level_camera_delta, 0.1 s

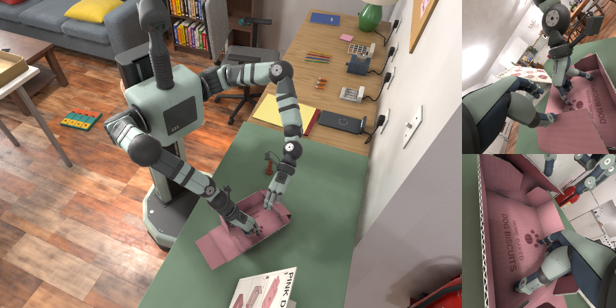R 50 1033 517, 1 100 -1, 94 -2 -33, 61, tips 14 -12 102, 13 86 104, 5 37 62, -8 34 55. L 134 929 568, -18 91 -38, 38 42 82, 44, tips 13 -12 104, 19 -68 106, 5 -68 105, -8 -34 56. Base. Camera 1043, 0 76 65, 100 0 0

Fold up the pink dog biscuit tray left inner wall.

R496517502501500502485t503506501i501489503m500500501r500500500 L527481518502500499499t500500500i500501500m500500500r501500500 B500500500
